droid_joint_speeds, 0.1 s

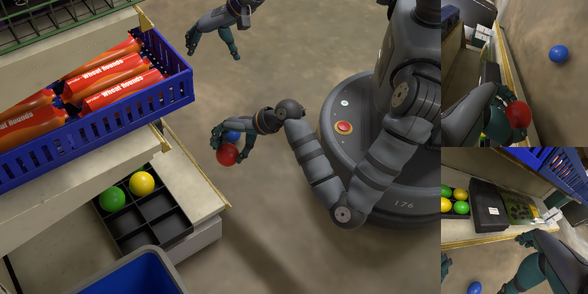R joints 95 17 -77 90 -121 92 -112, 518 -1 379, 0 0 -100, 100 0 0, 96, tips 15 -12 123, 21 106 124, 4 106 125, -13 107 122, -28 104 102. L joints 19 34 -36 124 10 -81 2, 445 150 186, 29 38 -88, -81 58 -1, 55, tips 15 -14 124, 22 -83 125, 4 -83 125, -13 -77 122, -28 -78 109. Torso joints 44. Camera 320 877 1160, 12 -60 -79, -98 -19 -1

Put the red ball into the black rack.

[0.00, 0.00, 0.00, 0.00, 0.00, 0.00, 0.00, 0.00, 0.000, 0.000, 0.000, 0.000, 0.000, 0.000, 0.000, 0.000, 0.000, 0.000, 0.000, 0.000, 0.000, 0.000, 0.000, 0.26, 0.13, 0.45, -0.16, 0.25, -0.25, 0.11, 0.59, 0.000, 0.000, 0.000, 0.000, 0.000, 0.000, 0.000, 0.000, 0.000, 0.000, 0.000, 0.000, 0.000, 0.000, 0.000, 0.000]
